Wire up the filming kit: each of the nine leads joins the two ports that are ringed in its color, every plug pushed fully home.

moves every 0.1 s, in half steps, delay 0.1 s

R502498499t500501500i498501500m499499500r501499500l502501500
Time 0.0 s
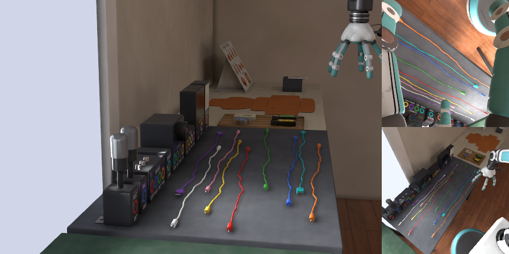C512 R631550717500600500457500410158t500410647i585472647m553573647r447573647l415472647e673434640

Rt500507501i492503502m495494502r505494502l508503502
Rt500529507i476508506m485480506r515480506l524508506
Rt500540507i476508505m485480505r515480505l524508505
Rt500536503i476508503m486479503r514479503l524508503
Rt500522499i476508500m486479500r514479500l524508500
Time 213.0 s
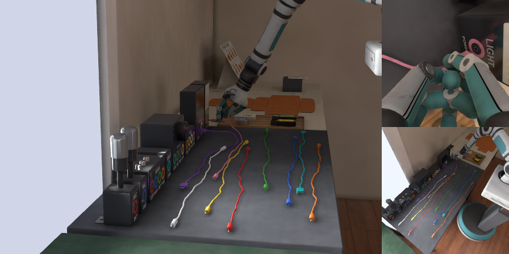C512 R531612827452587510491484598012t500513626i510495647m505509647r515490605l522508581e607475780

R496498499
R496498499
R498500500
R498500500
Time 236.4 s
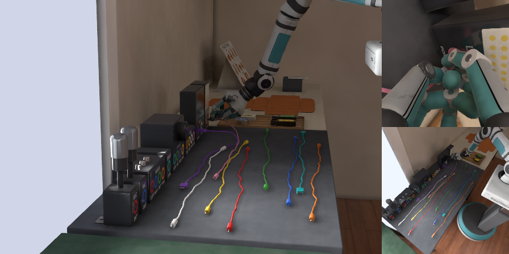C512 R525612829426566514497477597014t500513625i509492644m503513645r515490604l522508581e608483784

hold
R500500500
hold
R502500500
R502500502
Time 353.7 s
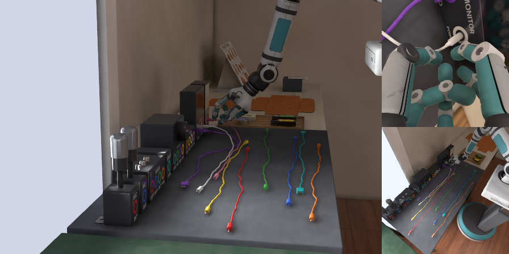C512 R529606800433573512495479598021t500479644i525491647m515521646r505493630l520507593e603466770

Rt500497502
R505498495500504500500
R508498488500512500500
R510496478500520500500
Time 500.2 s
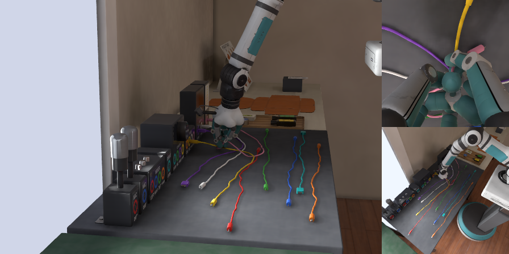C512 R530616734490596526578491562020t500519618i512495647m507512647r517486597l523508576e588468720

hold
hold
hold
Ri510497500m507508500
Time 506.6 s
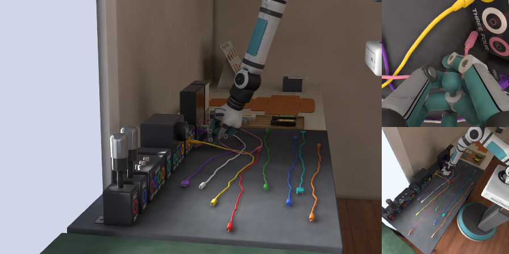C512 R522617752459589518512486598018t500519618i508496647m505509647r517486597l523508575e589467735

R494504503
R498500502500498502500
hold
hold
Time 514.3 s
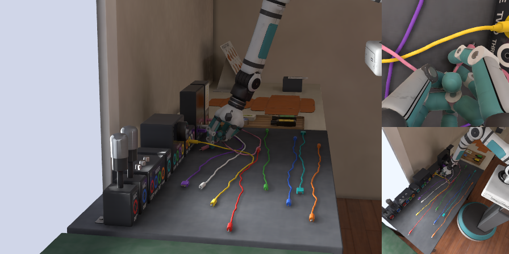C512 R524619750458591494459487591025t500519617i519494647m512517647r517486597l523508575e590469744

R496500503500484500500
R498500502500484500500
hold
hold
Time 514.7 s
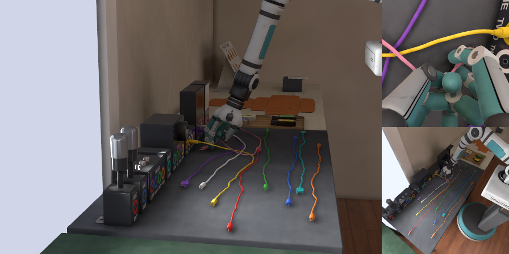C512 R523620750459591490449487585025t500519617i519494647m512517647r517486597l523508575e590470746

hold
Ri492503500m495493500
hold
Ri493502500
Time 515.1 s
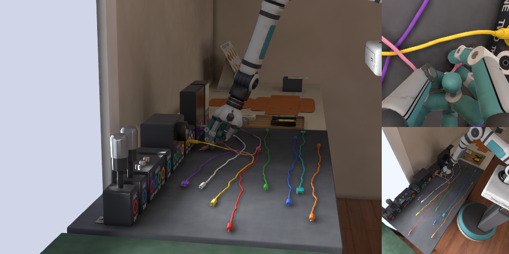C512 R523620750459591489449487585024t500519617i518494647m511516647r517486597l523508575e590470746

Ri494502499m496493498
Ri493504497m496490496
Ri492506496m497489495
Ri493509496m499488494
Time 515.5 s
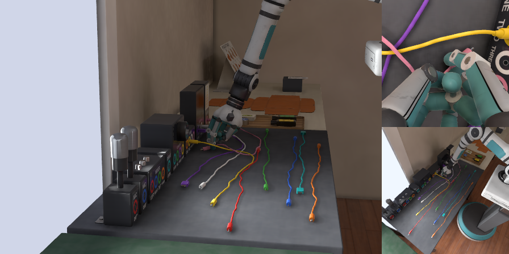C512 R523620750459591489449487585019t500519617i511493647m505511647r517486597l523508575e590470746

Ri495511496m502488494
Ri498514495m504488494
hold
hold
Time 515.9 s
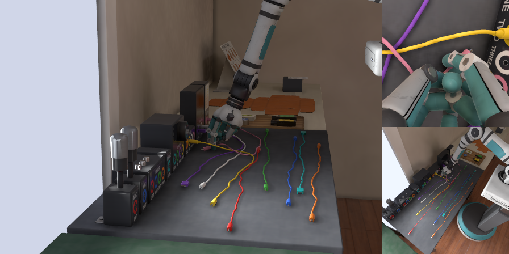C512 R523620750459591489449487585019t500519618i510495646m505511646r517486597l523508575e590470746

hold
R502492500499502504500
R504484499498506511500
R504478499497512515500
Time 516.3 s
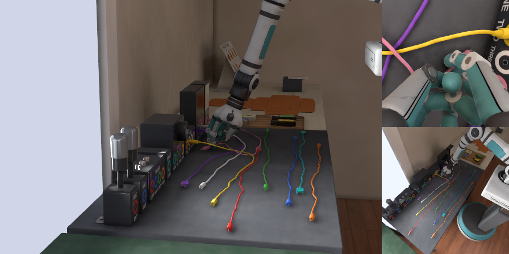C512 R523619750457590489451487586020t500519617i511495646m506511646r517486597l523508575e590469746

R502476502497516517500
R503482506497520517500
R502488510497524517500
R501492514499528516500
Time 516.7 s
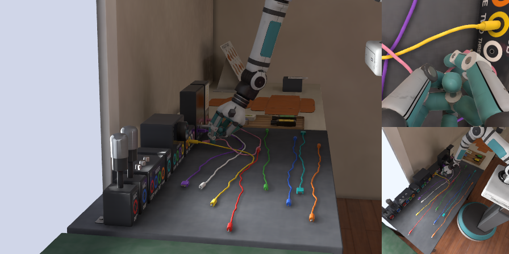C512 R523615750447585493462484591020t500519618i511495646m506511646r517486597l523508575e591467745

R499494518501530514500
R501498518500528512500
R499498516500526512500
R500500512502522510500
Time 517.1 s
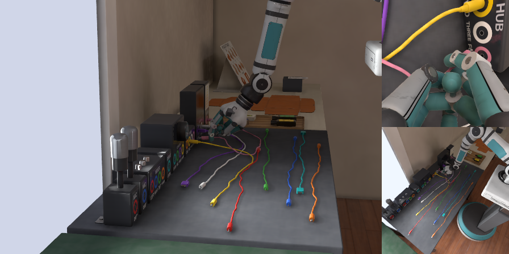C512 R522614754438579505483481597020t500519617i511495646m506511646r517486597l523508575e591467744

R500500510501516508500
R501498506501508504500
R503498504500504502500
hold
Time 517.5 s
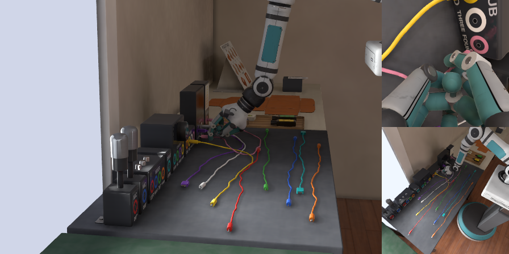C512 R522614757435575513496480598020t500519618i511495646m506511646r517486597l523508575e590469742

hold
Ri496502500m499495500
Ri491505498m496490498
Ri491507498m498489498
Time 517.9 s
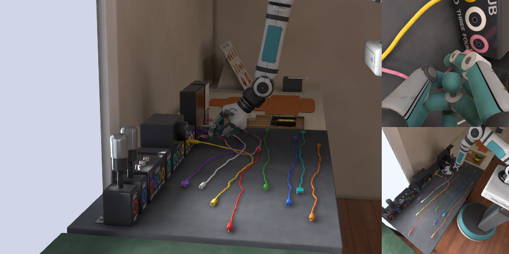C512 R522614757435575513497480598020t500519617i511495647m506511647r517486597l523508575e590469742

Ri491510496m500487497
Ri488515492m500483494
Ri487518488m501479490
Ri489520489m502477488
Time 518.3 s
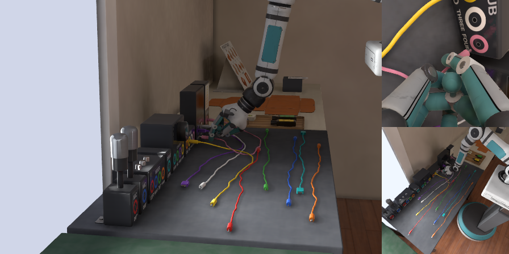C512 R522614757435575513497480598018t500519617i508494649m503510648r517486597l523508575e590469742

hold
Ri499506497m503495497
Ri502509497m506494497
Ri504512497m508491496
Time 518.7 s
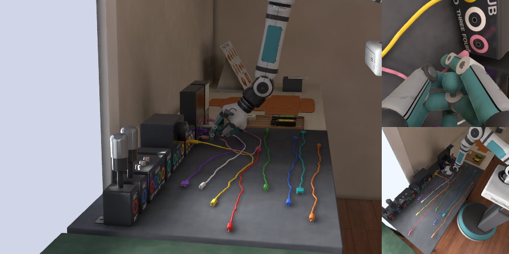C512 R522614757435575513497480598018t500519618i508493648m503510647r517486597l523508575e590469742

Ri500515495m507486494
Ri494518492m504481491
Ri487520488m499477488
R498498500
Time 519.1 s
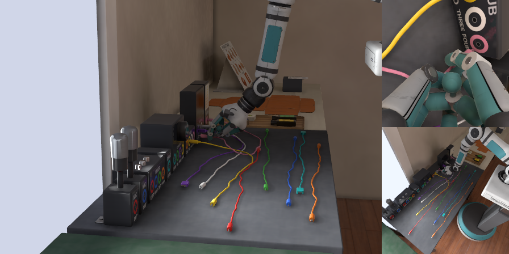C512 R522614757435575513497480598020t500519617i513495647m508510647r517486597l523508575e590469742

R491496504499500496500
R485494505499500494500m496493498
R485494505m495489496
R489498504m497487496
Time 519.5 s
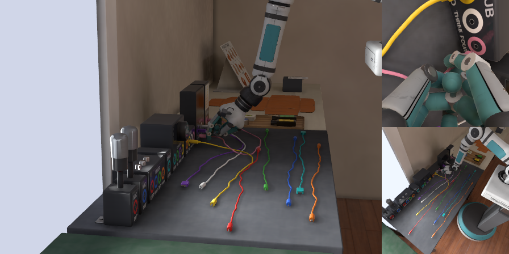C512 R520614757437576513496480598019t500519618i510497646m504511647r517486597l523508575e590469742

R494500503m503479494
R496498501m502476490
R496496501m500474487
R496496503
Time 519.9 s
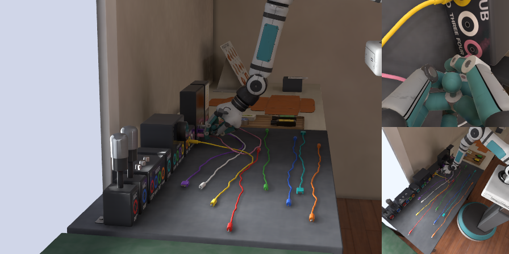C512 R517614757437577513496480598020t500519617i508500645m500512648r517486597l523508575e589469742

R498498502
hold
hold
R504498499
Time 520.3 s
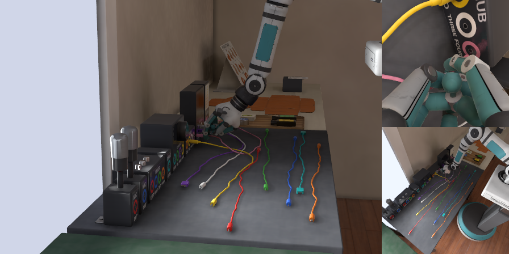C512 R517614758437577513496480598019t500519617i508499645m500511648r517486597l523508575e589469742

R507498497
R505498493
R502500489
hold
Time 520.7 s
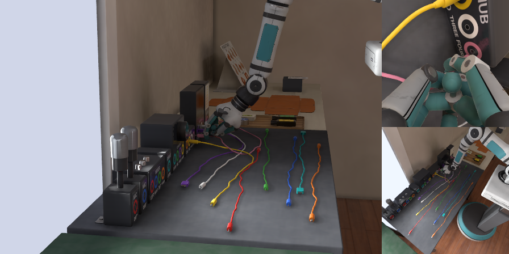C512 R517614756437577513496480598019t500519617i508499645m500511648r517486597l523508575e589469741

hold
R502498502
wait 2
R498498500
R494498501
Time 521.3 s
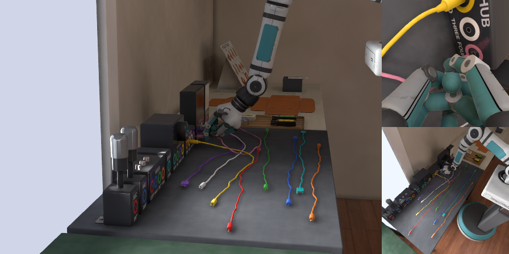C512 R517614756437577513496480598019t500519617i508499645m500511648r517486597l523508575e589469741

R494498503
R494498503
R493498503
R493498503
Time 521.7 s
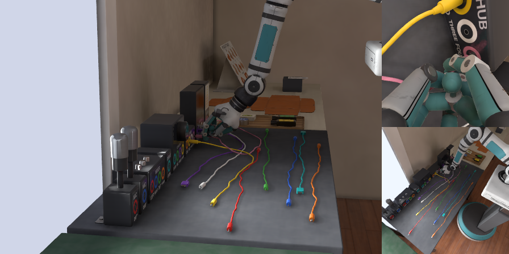C512 R516614756437577513496480598018t500519617i507499644m499511647r517486597l523508575e589470741

R494496503
R494496503
hold
hold
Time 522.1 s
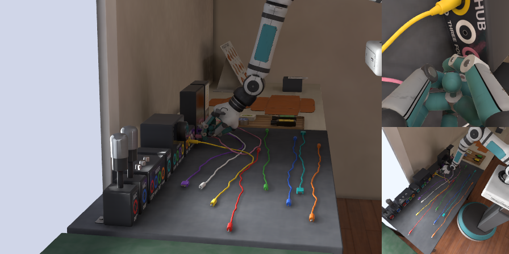C512 R515614756437577513496480598018t500519617i506498644m499510646r517486597l523508575e589470741

R493498503
R489498504
R487496505
R485496507
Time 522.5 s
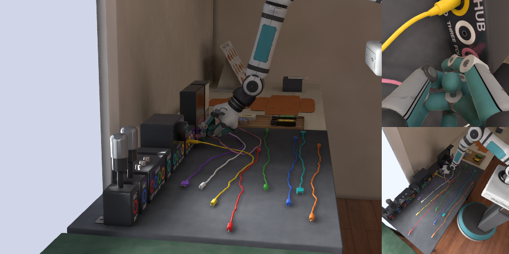C512 R515614756437577513496480598017t500519617i505498643m498509645r517486597l523507575e589470741

R485496507
R483494505m508495500
Rm514492500
Rm514492500
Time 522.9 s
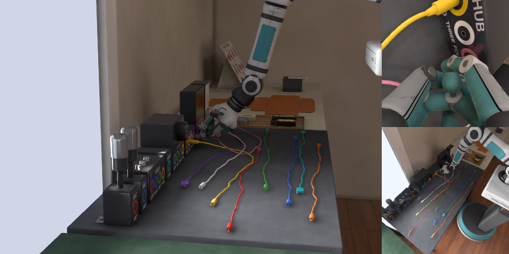C512 R514614757438577513496480598018t500519617i504499643m498509645r517486596l523508575e589471741

hold
Rm514491501
Rm514491502
R483494505
R479494506
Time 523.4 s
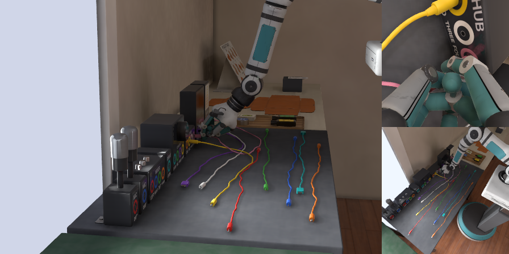C512 R514614757438577513497480598018t500519617i504499642m498510645r517486596l523508575e588471741

R475492507
R474492505
hold
R480492504
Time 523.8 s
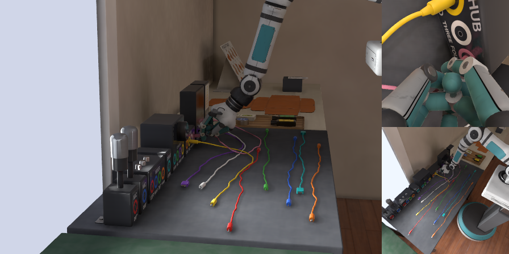C512 R513614757438577513497481598018t500519617i502501641m498510645r517486596l523508575e588471741

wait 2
R486492503
R492492501
R498492500
R502492500
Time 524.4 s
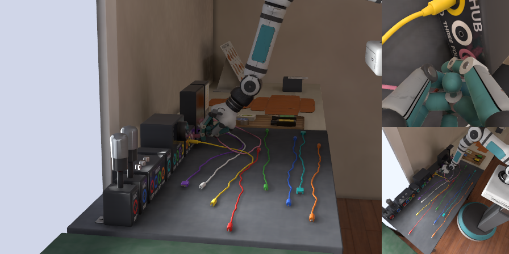C512 R513614757438577513497480598019t500519617i503501642m499511646r517486596l523508575e588471741

hold
hold
hold
Ri510497501m506508501
hold
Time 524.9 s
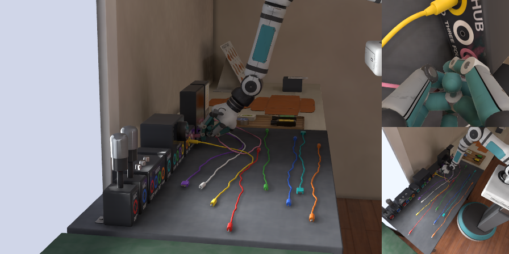C512 R514614757438577513496480598019t500519617i505502643m501512647r517486597l523508575e589471741

Ri510497501m506508501
Ri510499500m508507500
Ri511501500m509506500
Ri511502499m510505499
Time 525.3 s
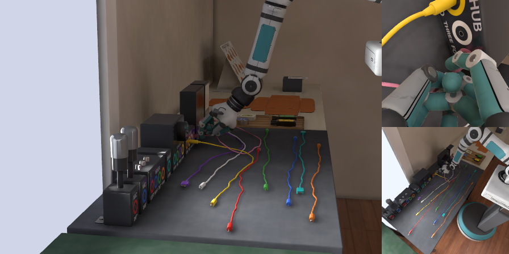C512 R514614757437577513496480598026t500519617i515498642m505521647r517486597l523508575e589470741

Ri513501500m512507501
Ri511497503m509506502
Ri504495504m501500502
Ri499495504m497496500
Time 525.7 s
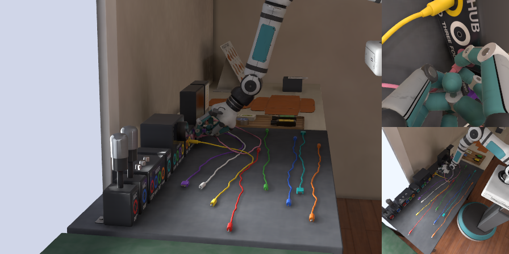C512 R513614757437577513496480598033t500519617i528498643m518528648r517486596l523508575e589470741

Ri497496503m497494499
Ri497497501
R504496501m500497499
R512486500m500495498
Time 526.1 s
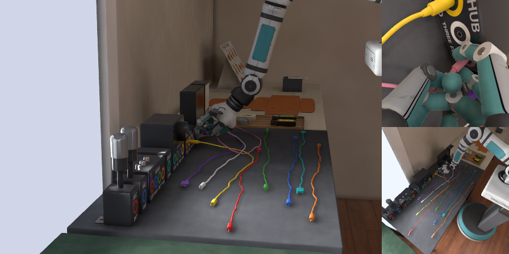C512 R513614757437577513496480598030t500519618i526493647m515524648r517486596l523508575e589470741

R520474500m500494497
R528470507501500504500m500496498
R532472516501498506500m500501500
R530478521501496506500m500503501
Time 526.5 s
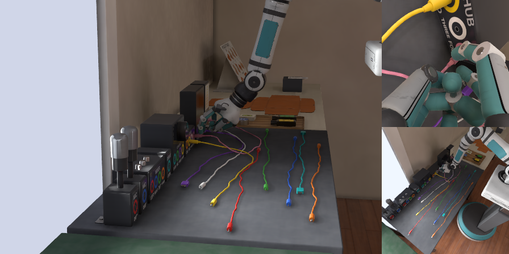C512 R517610757436576513496480598027t500519617i525492646m515518645r517486597l523508575e591466742

R524484522501496506500
R515490513
hold
hold
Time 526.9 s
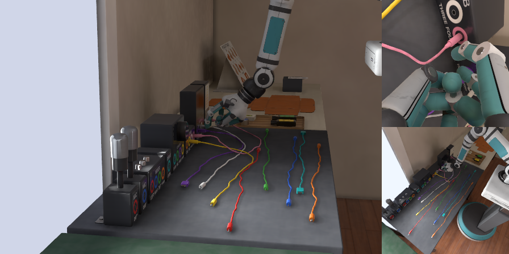C512 R522606761433573512495479598029t500519617i525492646m515521646r517486596l523508575e593463745

hold
Rt500489514r493500513
Rt500476522r492502515
Rt500480515r491502515
Rt500479510r494502512
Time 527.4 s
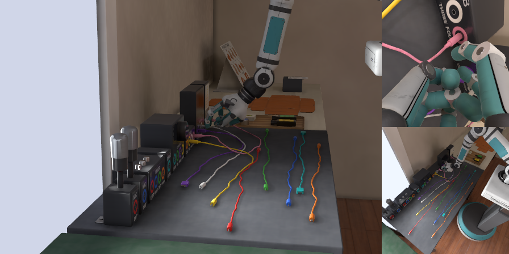C512 R522606761433573512495479598020t500509630i525492646m515521646r514487607l523508582e593463745

Rt500479507r498502508
Rt500484506r499502507
Rt500491503r499502507
Rt500497502r499502507
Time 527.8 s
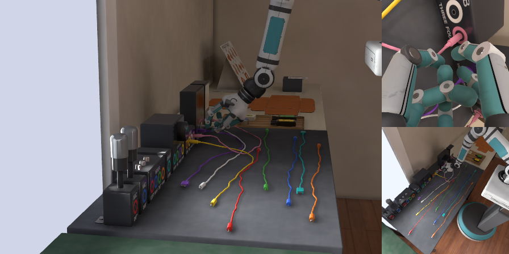C512 R522606761433573512495479598021t500483642i525492646m515521646r507489620l521507592e593463745

Rt500498502r499502507
Rt500498502r498502506
Rt500497502r499502504
Rt500497502
R502498500
R504498487500494500500
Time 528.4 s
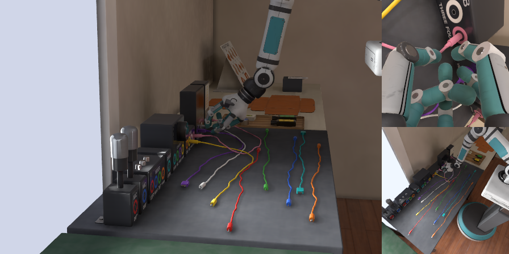C512 R522606761433573512495479598023t500476646i525492646m515521646r505493631l520507593e593463745

R506496468500488500500
R510496447500480500500
R511496429498472502500
R511494417498468502500
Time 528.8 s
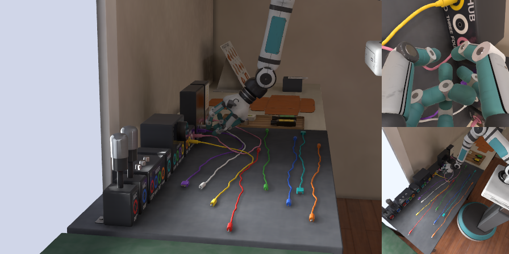C512 R523606754433574507486479597023t500476647i525492646m515521646r505493631l520507593e593462743

R513494410500464500500
R511494408500462500500
R509496409498464500500
R507496409498464500500
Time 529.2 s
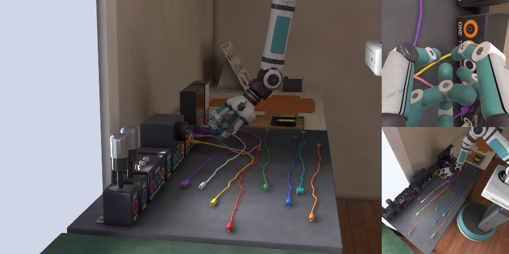C512 R525605735433573489462479590023t500476647i525492646m515521646r505493631l520507593e593461737

R505496409498462500500
R501496410498462500500
R497498411500464500500
R491500410500464502500
